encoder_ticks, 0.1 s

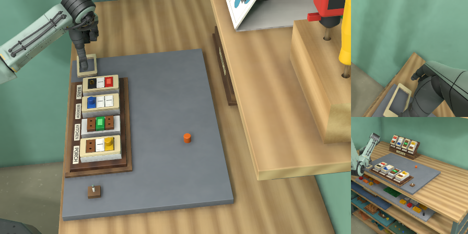R joints -16 12 100 34 -94 -59, 511 248 73, 0 1 -100, 13 99 1, 78, tips 20 -10 148, 20 122 149, 8 52 89, -14 48 79. Torso joints 687. Camera 460 -1171 1071, 16 72 -68, 96 -26 -5
1868,2181,3185,2435,981,1376,78,20,-10,148,20,122,149,8,52,89,-14,48,79,687

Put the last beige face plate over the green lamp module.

1870,2182,3184,2433,976,1375,78,19,-10,148,20,121,150,8,52,89,-14,48,80,687
